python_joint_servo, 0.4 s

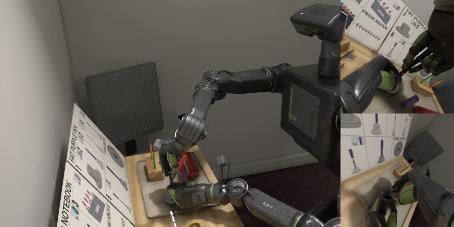R joints 99 -9 -101 55 -104 108 -53, 558 8 106, 1 0 -100, 37 -93 0, 8, tips 16 34 124, 24 56 125, 6 58 125, -9 40 59, -21 40 53. L joints 45 38 -67 107 -8 -32 146, 552 11 56, 33 -90 -27, -94 -34 0, 0, tips 15 -39 123, 16 -60 124, 7 -45 63, -10 -43 56, -22 -42 51. Torso joints 299. Base. Camera 721 919 723, -17 -90 -41, -97 22 -7
right.servo_j([1.731, -0.155, -1.770, 0.952, -1.820, 1.890, -0.924])
right.gripper.move(0.008)
right.move_thumb(0.016, 0.034, 0.124)
right.move_index(0.024, 0.056, 0.125)
right.move_middle(0.006, 0.058, 0.125)
right.move_ring(-0.009, 0.040, 0.059)
right.move_little(-0.021, 0.040, 0.053)
left.servo_j([0.783, 0.668, -1.176, 1.864, -0.136, -0.563, 2.541])
left.gripper.move(0.000)
left.move_thumb(0.015, -0.039, 0.123)
left.move_index(0.016, -0.060, 0.124)
left.move_middle(0.007, -0.045, 0.063)
left.move_ring(-0.010, -0.043, 0.056)
left.move_little(-0.022, -0.042, 0.051)
torso.move(0.299)
base.move(0.000, 0.000, 0.000)

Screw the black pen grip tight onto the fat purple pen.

right.servo_j([1.756, 0.141, -1.736, 1.451, -2.011, 1.522, -1.442])
right.gripper.move(0.020)
right.move_thumb(0.015, 0.030, 0.124)
right.move_index(0.024, 0.063, 0.125)
right.move_middle(0.006, 0.064, 0.126)
right.move_ring(-0.010, 0.041, 0.064)
right.move_little(-0.021, 0.038, 0.058)
left.servo_j([0.783, 0.669, -1.175, 1.864, -0.137, -0.562, 2.541])
left.move_thumb(0.021, -0.075, 0.102)
left.move_index(0.028, -0.011, 0.088)
left.move_little(-0.022, -0.042, 0.050)
